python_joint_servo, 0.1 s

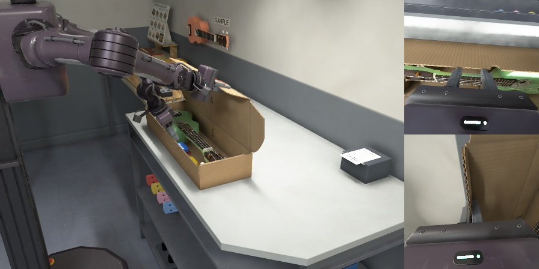R joints 99 62 -122 115 2 -39 13, 638 -191 302, 92 19 -35, -35 -1 -93, 3. L joints 72 7 -96 85 -74 -41 166, 485 -45 93, 41 1 -91, -2 100 0, 40. Torso joints 805. Base. Camera 112 -1290 683, 33 85 -41, 93 -38 -2
right.servo_j([1.729, 1.075, -2.121, 2.000, 0.030, -0.672, 0.219])
right.gripper.move(0.003)
left.servo_j([1.254, 0.118, -1.680, 1.491, -1.297, -0.714, 2.903])
left.gripper.move(0.040)
torso.move(0.805)
base.move(0.000, 0.000, 0.000)

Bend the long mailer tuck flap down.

right.servo_j([1.526, 1.044, -2.130, 1.952, 0.527, -0.682, -0.142])
right.gripper.move(0.000)
left.servo_j([1.253, 0.118, -1.680, 1.492, -1.298, -0.714, 2.901])
